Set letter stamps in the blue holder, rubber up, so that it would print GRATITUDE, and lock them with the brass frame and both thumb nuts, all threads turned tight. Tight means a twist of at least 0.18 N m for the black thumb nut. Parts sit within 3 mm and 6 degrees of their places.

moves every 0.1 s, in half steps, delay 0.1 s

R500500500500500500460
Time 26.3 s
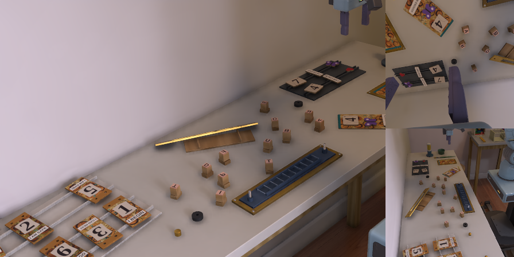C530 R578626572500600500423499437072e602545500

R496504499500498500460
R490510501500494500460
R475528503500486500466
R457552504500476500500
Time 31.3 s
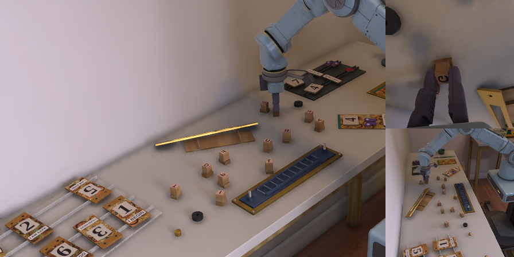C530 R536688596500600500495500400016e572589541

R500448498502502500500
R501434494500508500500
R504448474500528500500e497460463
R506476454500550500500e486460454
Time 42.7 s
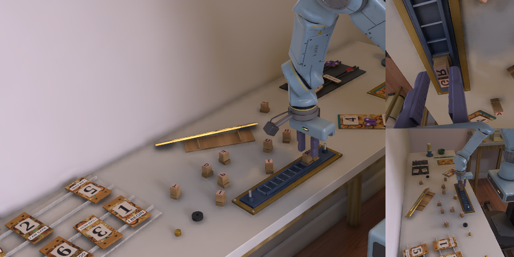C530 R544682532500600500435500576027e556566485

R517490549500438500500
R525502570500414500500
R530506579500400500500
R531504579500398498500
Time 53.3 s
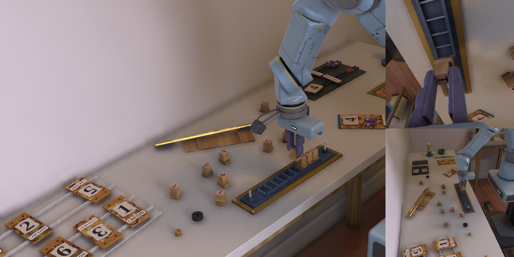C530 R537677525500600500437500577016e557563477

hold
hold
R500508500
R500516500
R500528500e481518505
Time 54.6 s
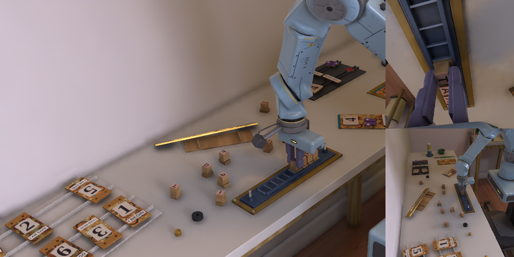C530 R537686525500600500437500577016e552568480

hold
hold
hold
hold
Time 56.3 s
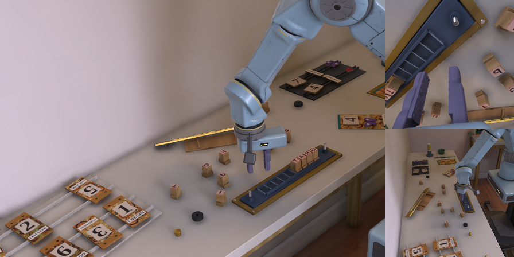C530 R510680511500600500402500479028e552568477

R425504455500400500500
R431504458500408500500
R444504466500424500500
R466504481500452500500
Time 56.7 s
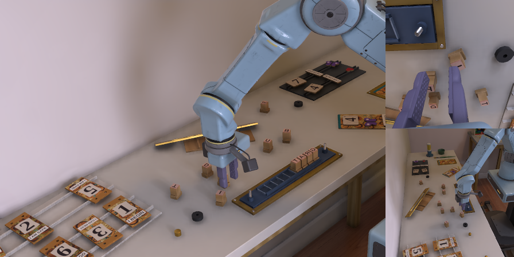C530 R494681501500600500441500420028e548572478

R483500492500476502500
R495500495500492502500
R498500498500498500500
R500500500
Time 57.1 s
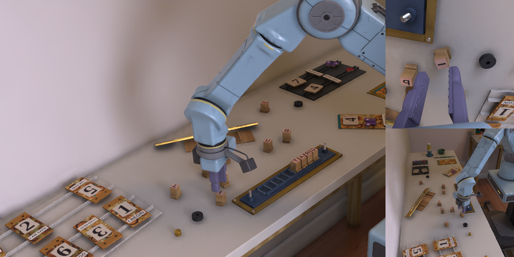C530 R491681500500600500455500411028e547574479

hold
R502502500
R504504499500498500500
R504512499
R502520500
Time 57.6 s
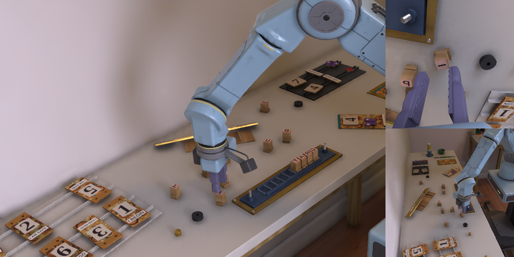C530 R491682499500600500456500410028e547574479

R500526500
R500526500
R502520502
R501510504
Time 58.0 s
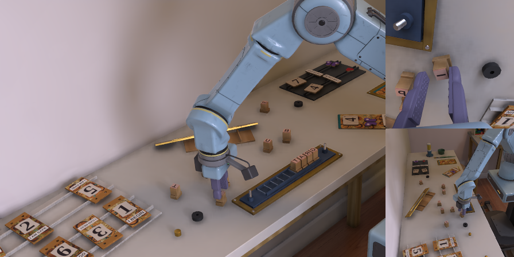C530 R491687499500600500456500410028e544577480

R501502504500500500472
hold
hold
hold
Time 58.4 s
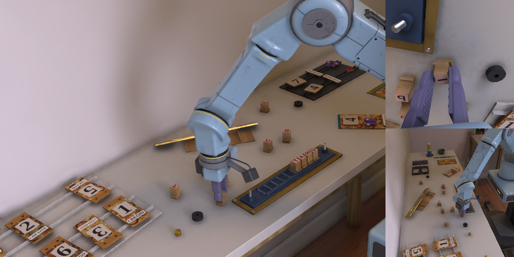C530 R492688500500600500456500410017e544578481

hold
hold
R500494500e501496490
R500482500
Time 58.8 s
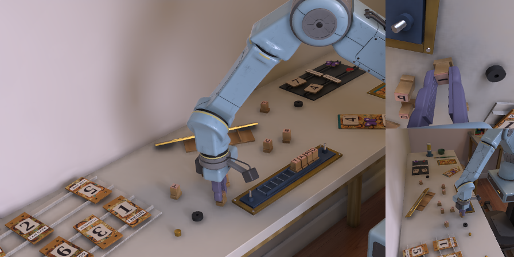C530 R492688500500600500456500410016e544578481

R500462498
R502438500
R517438506500488500500
R540462516500470500500
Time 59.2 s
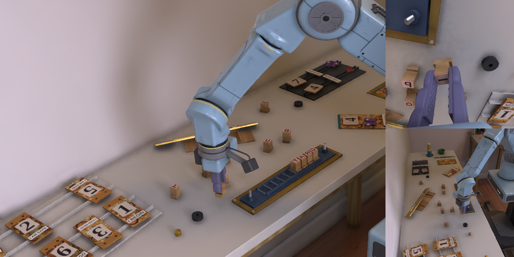C530 R492680500500600500456500410016e547573479

R567484527500450500500
R590494537500432500500
R605498543500422500500
R609500545500418498500
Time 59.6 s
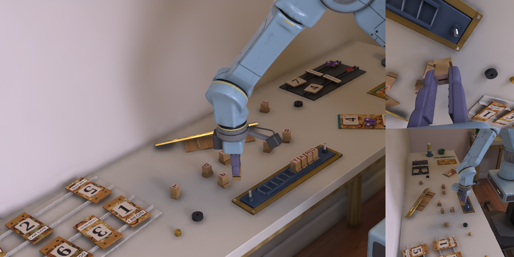C530 R505674506500600500490500400016e558564485

R607500543500420498500
R599500540500424500500
R580502533500440500500
R548506521500464500500
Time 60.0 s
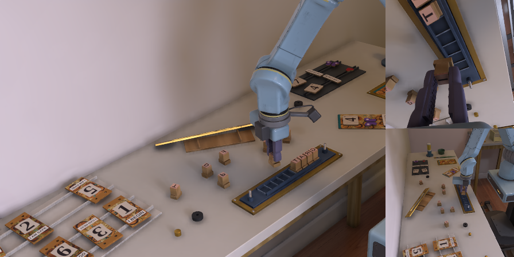C530 R529674515500600500549500413016e572557497

R521510511500482498500
R505512505
R500510502
hold
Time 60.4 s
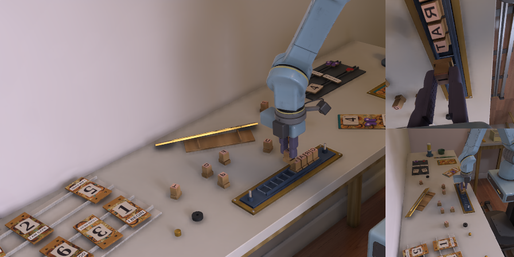C530 R535676518500600500563500423016e575556501

hold
hold
R500508498
R502516498
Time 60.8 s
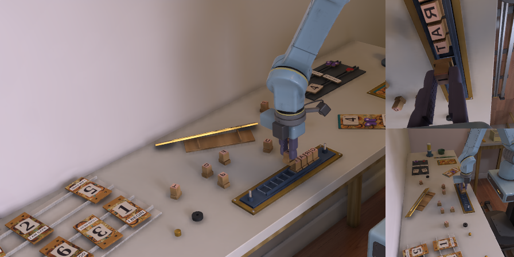C530 R535677518500600500563500423016e575557501

R502528498
R500534500
R500530500
R500522500
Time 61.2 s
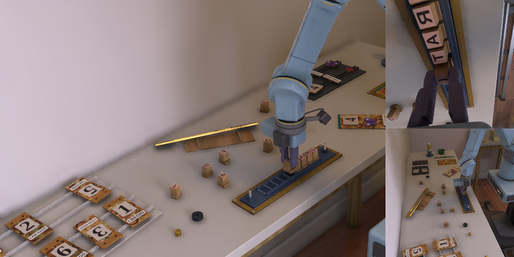C530 R535683518500600500563500423016e571560503

R500514500500502502500
R500508500
R500502500500500500500
R500502500
hold
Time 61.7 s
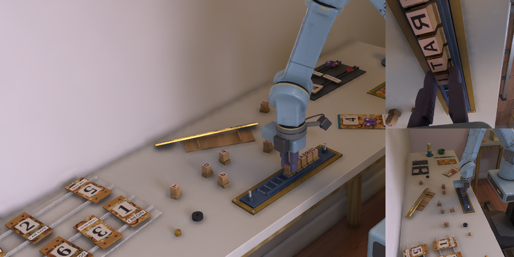C530 R535686518500600500563500422016e569562504

hold
R500502500500500500512
hold
hold
hold
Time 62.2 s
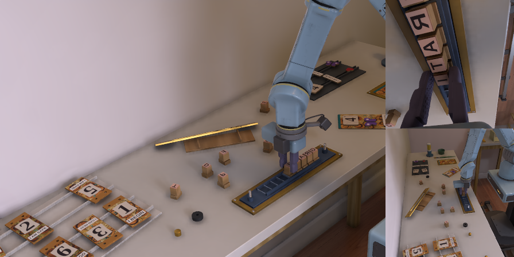C530 R535686518500600500563500422027e569562505

R502494500
R502486498
R501474496
R494466497500502500500
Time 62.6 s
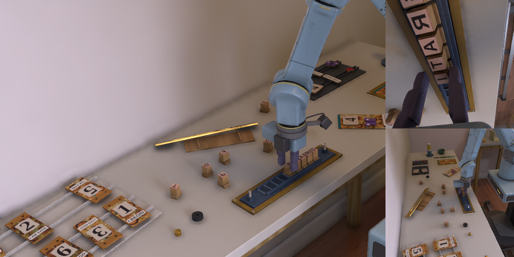C530 R536685518500600500563500422028e570561504

R474472496500512500500
R447486493500526500500
R419500489500538500500
R401504488500546500500
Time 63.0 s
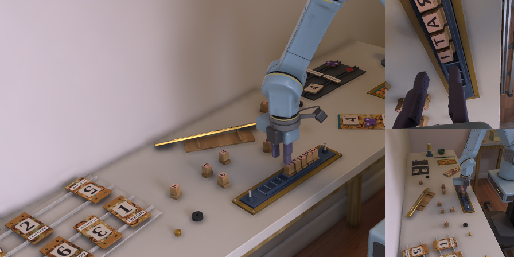C530 R530679517500600500555500416028e570559501

R391504487500550500500e434540465
R389504487500552500500e434544463
R391504487500550500500e438548467
R390504489500552500500e438552469
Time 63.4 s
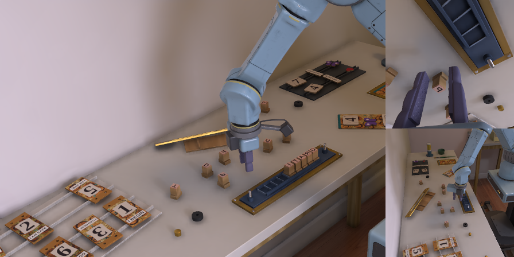C530 R507680514500600500521500402028e557567494

R391504487500552500500
R389504489500552502500
R396504492500548502500
R402504493500546502500
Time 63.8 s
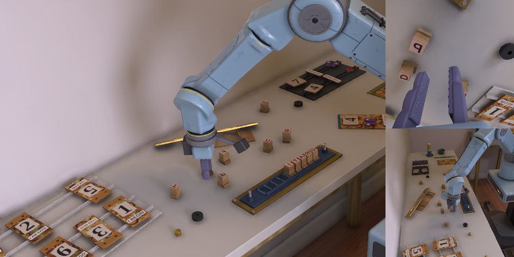C530 R483681511500600500481500402028e543580487

R420502493500536500500
R450502495500522500500
R478500499502510502500
hold
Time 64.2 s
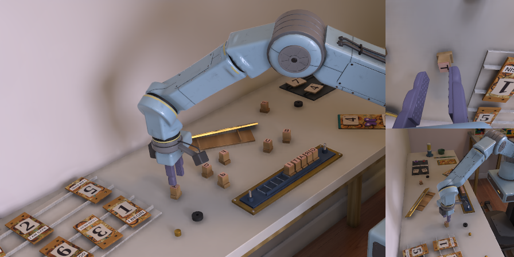C530 R466681509501600500455500410028e534594485

R498500500500500500500
hold
hold
R500502502500504500500
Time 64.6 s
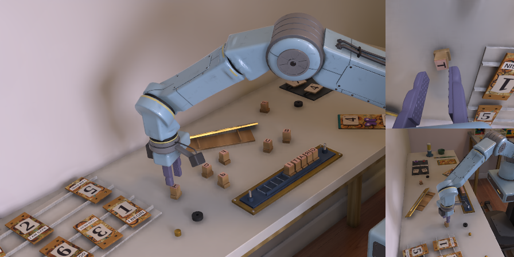C530 R465681509500600500454500411028e534595484

R500508502500508500500
R500518500
R500524500500502500500
R500526500
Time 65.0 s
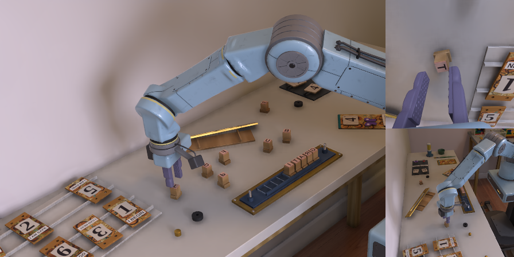C530 R465683510500600500451500413028e533596484

R502524502
R502516502
R501506504500500500472
hold
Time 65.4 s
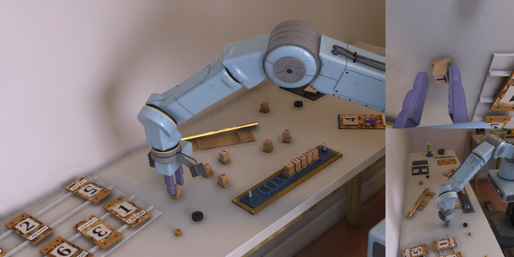C530 R465688510500600500451500413028e532598485

hold
R502500500
hold
R500500500
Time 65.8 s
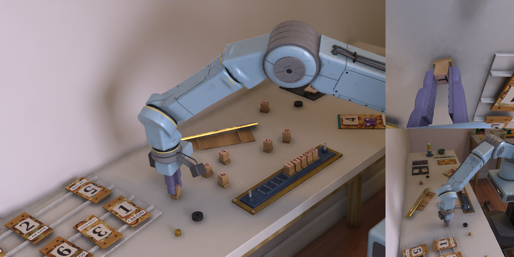C530 R465688510500600500451500413016e532598485

R500498500
R500488500
R500472500
R500450500
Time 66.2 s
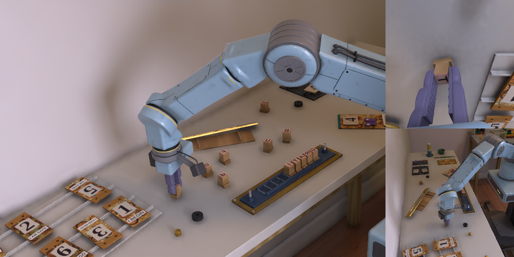C530 R465687510500600500451500413016e532597485

R506434501500504500500
R526448502500524500500
R548472505500544500500
R572490508500564500500
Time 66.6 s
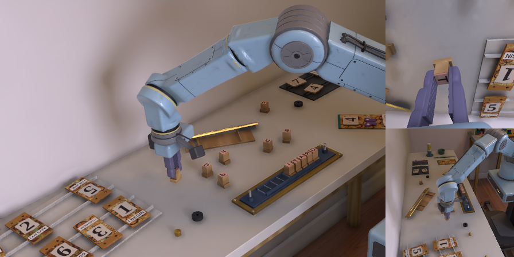C530 R468676511500600500444500417016e536590484

R589496510500580500500e533446468
R597498511500588500500
R599500512500590500500
R601500514500588500500
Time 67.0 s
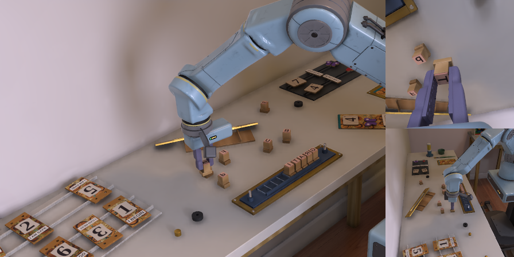C530 R486674513500600500408500461016e544578477

R601500512500588500500
R603500512500590500500
R603500512500590500500
R601500512498584500500
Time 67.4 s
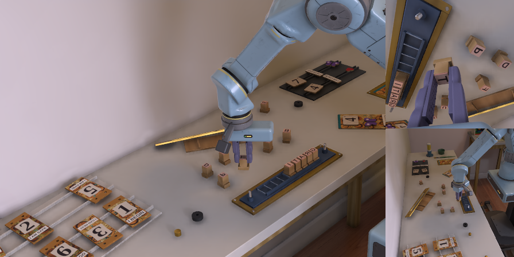C530 R508675516499600500404499528016e551569472

R591500511498576498500e517484482
R562504506500552498500
R534510503500528500500
R514512502500512500500
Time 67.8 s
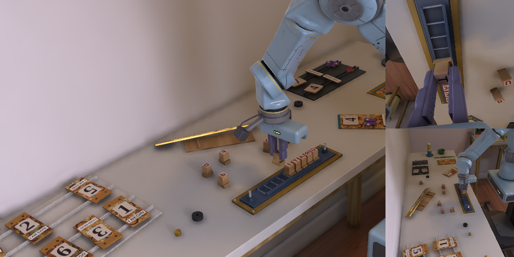C530 R527675518500600500432500574016e555565469

R504510501
R498506500
hold
R500502500
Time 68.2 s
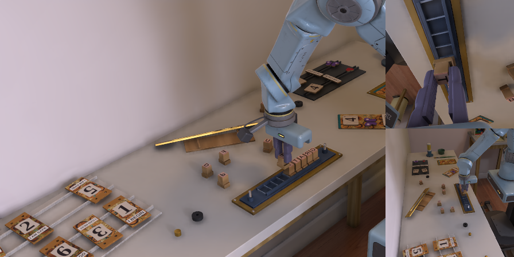C530 R529677518500600500437500577016e554566470

hold
hold
R500506500500502500500
R500516500
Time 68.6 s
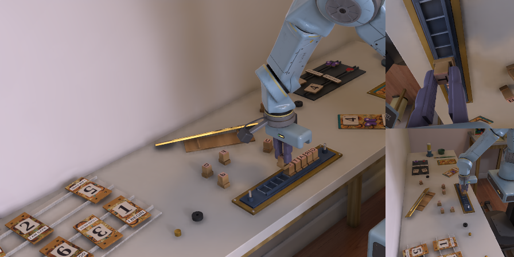C530 R529677518500600500436500577016e554566470

R500528500
R500534498
R500530500
R500522500
